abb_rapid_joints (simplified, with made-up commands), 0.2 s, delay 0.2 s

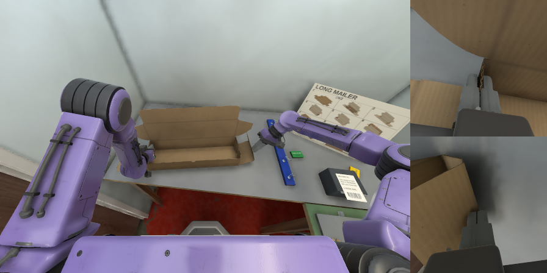R joints 94 56 60 83 -27 -75 29, 508 -264 72, -15 51 -85, -2 -86 -51, 0. L joints 119 -9 -10 122 -20 67 -2, 523 294 63, 82 7 -57, 8 -100 -1, 5. Torso joints 778. Base. Head 0 53. Camera 123 -2 686, 61 0 -80, 0 -100 0
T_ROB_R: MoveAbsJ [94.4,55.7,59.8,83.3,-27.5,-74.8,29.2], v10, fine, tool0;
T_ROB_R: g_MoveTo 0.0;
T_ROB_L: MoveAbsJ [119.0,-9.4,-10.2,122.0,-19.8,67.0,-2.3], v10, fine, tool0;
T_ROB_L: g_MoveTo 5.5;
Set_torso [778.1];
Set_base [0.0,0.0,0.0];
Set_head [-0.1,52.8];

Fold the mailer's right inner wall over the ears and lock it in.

T_ROB_R: MoveAbsJ [96.5,52.6,60.9,88.8,-26.5,-70.6,34.6], v200, fine, tool0;
T_ROB_R: g_MoveTo 5.0;
T_ROB_L: MoveAbsJ [117.4,-9.4,-10.3,121.0,-19.8,68.2,-2.6], v40, fine, tool0;
T_ROB_L: g_MoveTo 0.0;
